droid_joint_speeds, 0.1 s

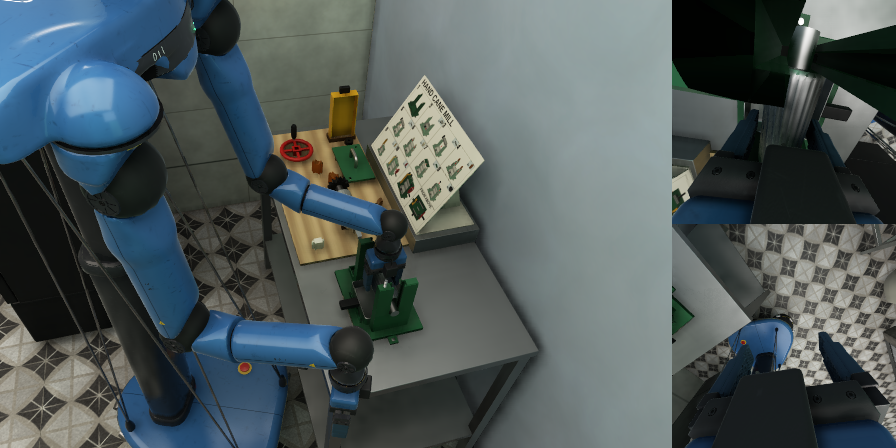R joints 8 0 110 0 -110 -8, 422 -266 221, 0 0 -100, 0 -100 0, 94. L joints -9 10 74 0 -84 -58, 489 151 92, 0 0 -100, -92 -39 0, 70. Torso joints 830. Base. Camera 404 -734 1253, -4 68 -73, 99 12 6

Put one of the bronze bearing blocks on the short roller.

[0.00, 0.00, 0.00, 0.00, 0.00, 0.00, 0.00, 0.00, -0.05, 0.30, 0.00, -0.26, 0.00, 0.26, 0.001, 0.000, 0.000, 0.00]
